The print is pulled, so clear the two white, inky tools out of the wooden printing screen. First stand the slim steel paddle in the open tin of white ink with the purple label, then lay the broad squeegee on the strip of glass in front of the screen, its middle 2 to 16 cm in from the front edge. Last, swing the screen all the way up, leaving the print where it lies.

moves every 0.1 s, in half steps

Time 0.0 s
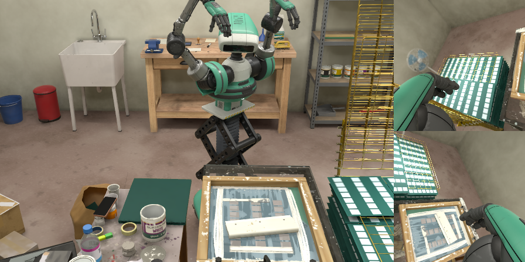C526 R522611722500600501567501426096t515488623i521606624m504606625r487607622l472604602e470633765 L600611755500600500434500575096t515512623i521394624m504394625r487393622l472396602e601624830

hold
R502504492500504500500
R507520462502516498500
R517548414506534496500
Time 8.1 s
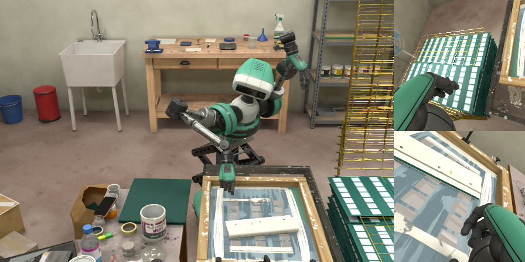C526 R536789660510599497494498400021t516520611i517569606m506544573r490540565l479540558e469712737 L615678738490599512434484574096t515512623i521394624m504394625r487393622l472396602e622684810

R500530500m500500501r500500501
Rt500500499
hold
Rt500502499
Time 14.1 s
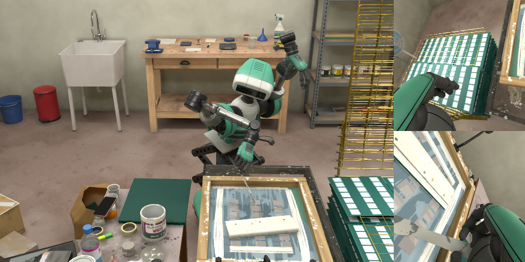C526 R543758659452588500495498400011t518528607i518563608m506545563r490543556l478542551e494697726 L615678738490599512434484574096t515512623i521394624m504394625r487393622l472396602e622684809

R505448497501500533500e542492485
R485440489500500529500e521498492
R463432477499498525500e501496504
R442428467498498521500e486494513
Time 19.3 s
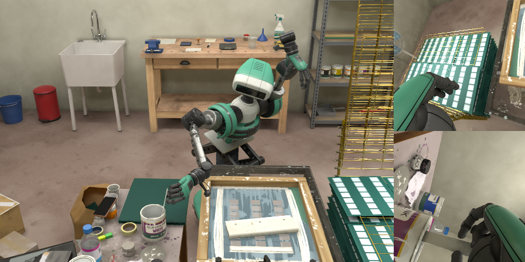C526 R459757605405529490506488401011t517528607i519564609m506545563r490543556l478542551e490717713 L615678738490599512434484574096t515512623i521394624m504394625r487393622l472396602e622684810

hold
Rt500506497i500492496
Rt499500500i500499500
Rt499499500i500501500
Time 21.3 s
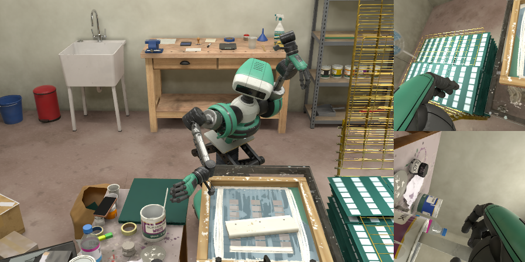C526 R465755605405529490507488401024t516519606i517575608m506543574r490540566l479539559e492715713 L615678738490599512434484574096t515512623i521394624m504394625r487393622l472396602e622684810

R581484508501500496500
R587490506503500487500
R591502503506498478500
R590512500506498472500
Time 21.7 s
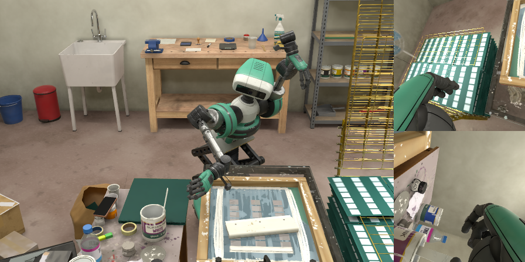C526 R484754607408537490506489401024t516519606i517575608m506543574r490540566l479539559e498712712 L615678738490599512434484574096t515512623i521394624m504394625r487393622l472396602e622684810

R589520498507496466500
R589522496509496463500
R589522496507496464500
R589522496507496464500
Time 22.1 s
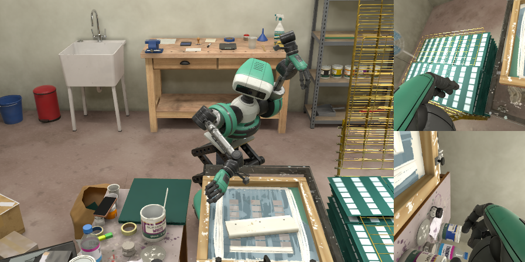C526 R503760606420559491506493400024t516519606i517575608m506543574r490540566l479539559e504712710 L615678738490599512434484574096t515512623i521394624m504394625r487393622l472396602e622684810

R589522496509496463500
R589522496509496465500
R587524498507496466500
R587524498507496464500
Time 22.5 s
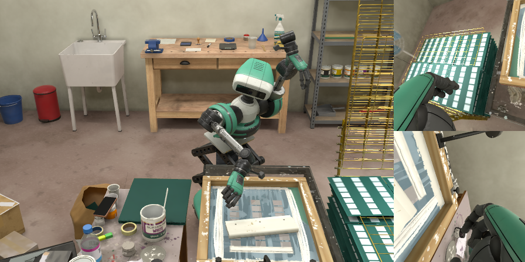C526 R523766605438578493507497400024t516519606i517575608m506543574r490540566l479539559e511715707 L615678738490599512434484574096t515512623i521394624m504394625r487393622l472396602e622684810

R587522496507496464500
R587524496507496464500
R585524496509498463500
R587524496509498463500
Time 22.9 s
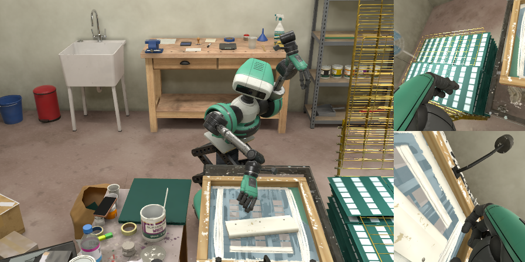C526 R543771604461592497509501400024t516519606i517575608m506543574r490540566l479539559e518719704 L615678738490599512434484574096t515512623i521394624m504394625r487393622l472396602e622684810

R583524495507496466500
R577522496506496468500
R563518497504498473500
R549514498504498479500
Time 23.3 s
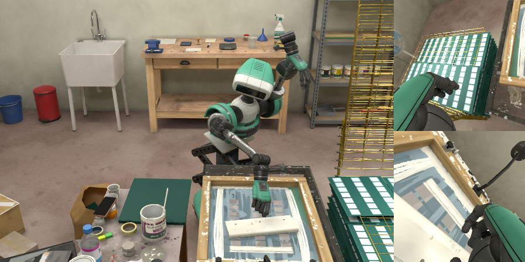C526 R560776603483599501511503401024t516519606i517575608m506543574r490540566l479539559e525724702 L615678738490599512434484574096t515512623i521394624m504394625r487393622l472396602e622684810

R529508500503498487500
R512502499
hold
hold
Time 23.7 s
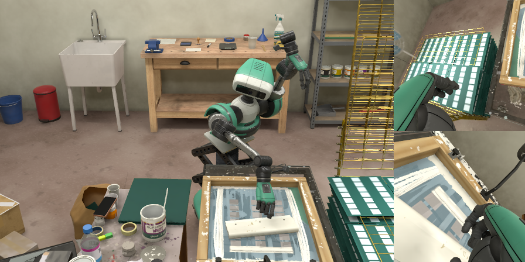C526 R564778603489599503512504401024t516519606i517575608m506543574r490540566l479539559e527726701 L615678738490599512434484574096t515512623i521394624m504394625r487393622l472396602e622684810

hold
Rt500499501i499502501m500500501
Rt501490510i499512505m499504513r500500506l500499501
Rt501474514i501535506m498527535r499508527l500500517
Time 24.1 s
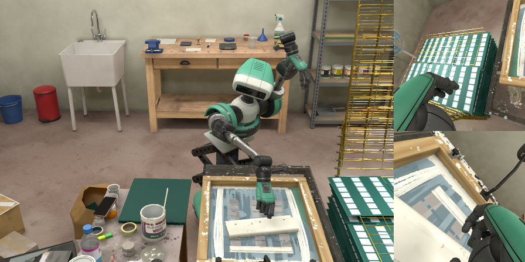C526 R564778603489599503512504401028t516517609i516578609m506544577r490540567l479539560e527726701 L615678738490599512434484574096t515512623i521394624m504394625r487393622l472396602e622684810

Rt500458507i503546500m498565538r496544548l497519540
Rt497455492i505541494m499579521r498579537l492561539
Rt496468487m500559502r501582511l490581511
Rt499484489i503509496r498553491l490566487
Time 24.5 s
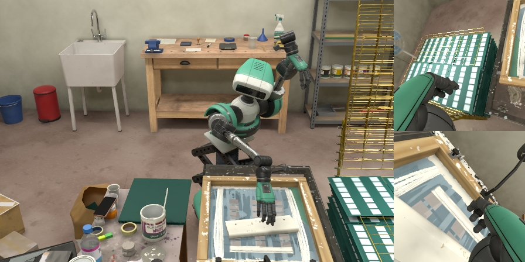C526 R564778603489599503512504401096t515471613i520627608m504619613r488609615l472591605e527726701 L615678738490599512434484574096t515512623i521394624m504394625r487393622l472396602e622684810

Rm500511495l498530483
Rt501498497r499506496l501509491
R498506500t501508507i500495505m500496505r499493506l505492508
R496518501t500512509i500489509m500488509r500488510l503492508
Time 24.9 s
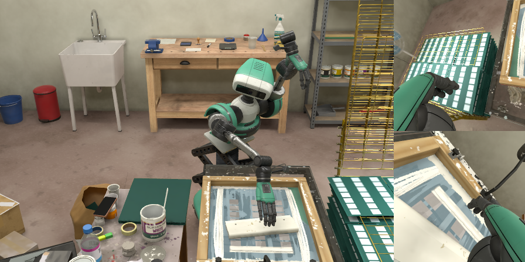C526 R564778603489599502512504401096t515465608i521629608m504629610r488629606l470621588e527726701 L615678738490599512434484574096t515512623i521394624m504394625r487393622l472396602e622684810

R494526501500502500500i500488509m500488509r500488510l502492508
R494528501t500509506i500487509m500487509r500488508l500495504
R494528501i500489508m500490507r500494504l500495504e487514497
R494530501t500504502i500493504m500495503r500494503l500495503
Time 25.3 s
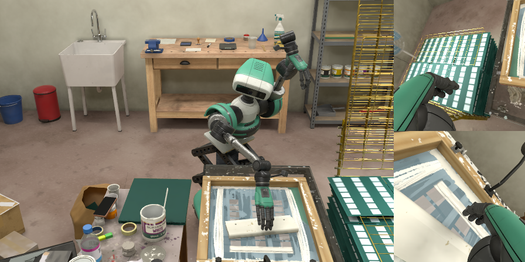C526 R563784603489599503511504401096t515478618i521614620m504613622r487614618l472611597e525728701 L615678738490599512435484574096t515512623i521394624m504394625r487393622l472396602e622684809

R492530502t500503502i500495503m500496502r500496502l500496503
R494526501500502500500t500505503
R496526501t500502501i500499500
R498528502t500505501i500496501m500496501
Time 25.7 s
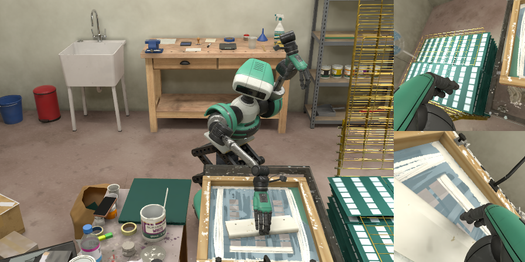C526 R562790603489599503511504401096t515482620i521606624m504609624r488610620l472607600e524730700 L615678738490599512434484574096t515512623i521394624m504394625r487393622l472396602e622685809

R498530502t500503501i500504498m499500500
R498528500m500501500
R500520500
hold
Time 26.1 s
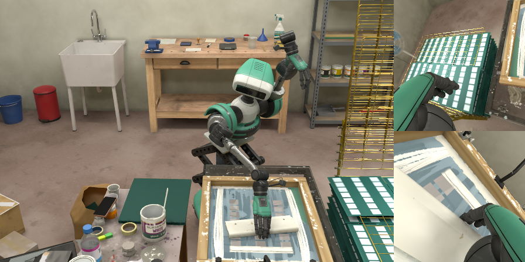C526 R562795604489599503510504401096t515484621i521605624m504609624r488610620l472607600e524731700 L615678738490599512434484574096t515512623i521394624m504394625r487393622l472396602e622685809

R500508500
Rt501501501
hold
Rt501502501
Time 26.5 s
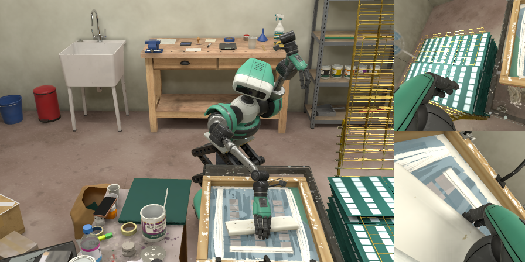C526 R562796604489599503510504401096t514483621i521606624m504609624r488610620l472607600e524732700 L615678738490599512435484574096t515512623i521394624m504394625r487393622l472396602e622685809

Rt501504502i500501500m500498501l500498501
Rt501507503i500494501m500494501r500496502l500495503
hold
Rt501507503i500497501m500495501r500496502l500498501
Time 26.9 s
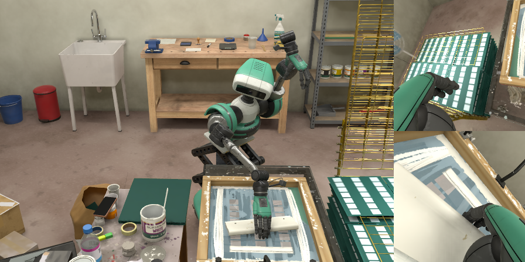C526 R562796604489599503510504401096t514485622i521601625m504605625r488607621l472603603e524732700 L615678738490599512434484574096t515512623i521394624m504394625r487393622l472396602e622685809

Rt501507502i500496500m500494500r500496500l500499501
Ri500494500m500494500r500495500
Rt501509502i500495500
Rt501510502i500495500m500494500r500495500l501499501
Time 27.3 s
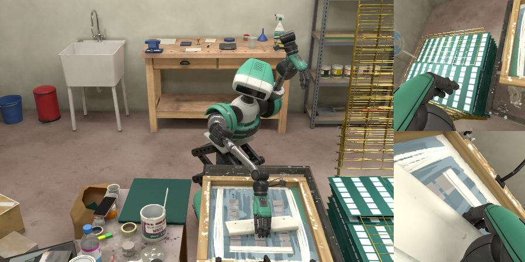C526 R562795604489599503510504401096t514486622i521596625m504598625r488602622l472602603e524732700 L615678738490599512435484574096t515512623i521394624m504394625r487393622l472396602e622685809

R498508498i500494500m500494500r500495500l501497502
Rt501509503i500498500r500495500
Ri501500500m500495500r500495500
Rt501505501m500495500r500495500l500496502
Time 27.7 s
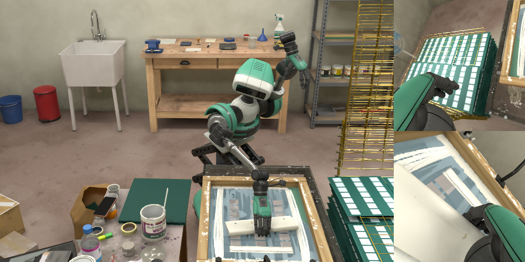C526 R562795604489599503510504401092t514487622i521594625m504592625r488596621l473598606e524732700 L615678739490599512434484574096t515512623i521394624m504394625r487393622l472396602e622685809

Rt501505502m500495500r500495500l500495502
Rt501510502m499500500r499500500
Rt501513502m500502500r500501500l500497501
Rt501505502i500501500l500497501
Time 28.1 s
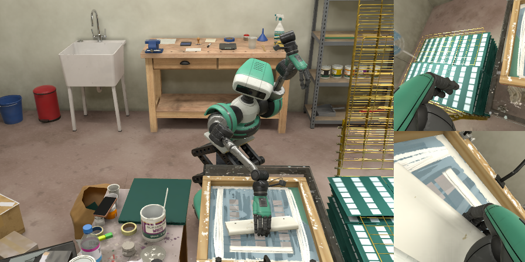C526 R562795604489599503511504401090t514488622i521594625m504590625r487594621l473594607e524732700 L615678738490599512435484574096t515512623i521394624m504394625r487393622l472396602e622685809

Rt501507502
Rt501511502
Rt501510501
Rt501511502
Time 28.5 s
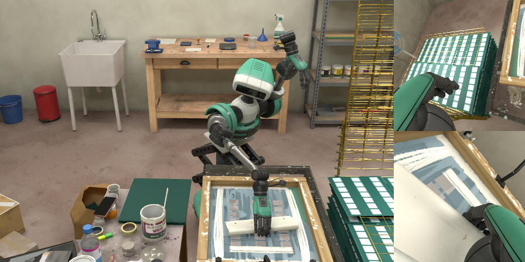C526 R562795604489599503511505401090t514489623i521595625m504592625r488595621l473593608e524732700 L615678738490599512434484574096t515512623i521394624m504394625r487393622l472396602e622685809

Rt501511501
Rt501510501
hold
Rt501510501
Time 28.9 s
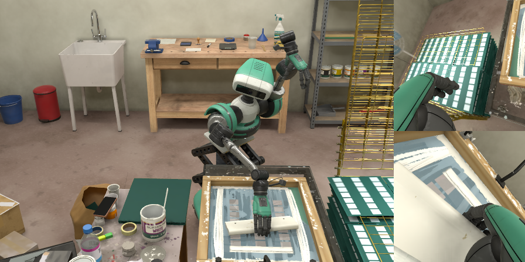C526 R562795604489599504511505401086t514493623i521595625m504592625r488595621l473594607e524732700 L615678739490599512435484574096t515512623i521394624m504394625r487393622l472396602e622685809

hold
hold
Rt501509501
hold
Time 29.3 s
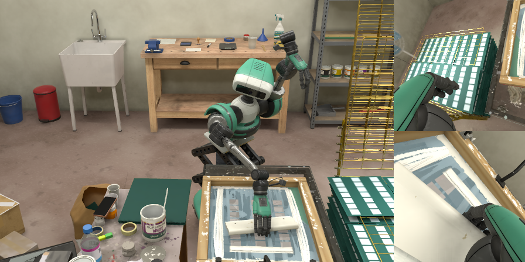C526 R562795604489599504511505401085t514494623i521596625m504592625r488595621l473594607e524732700 L615678739490599512435484574096t515512623i521394624m504394625r487393622l472396602e622685809

hold
Rt501507501i500497500m500499500r500499500l500496502
Rt501521502i500490501m500495500r500497500l500495502
Rt502535501i499483501m500491500r500496501l500494502
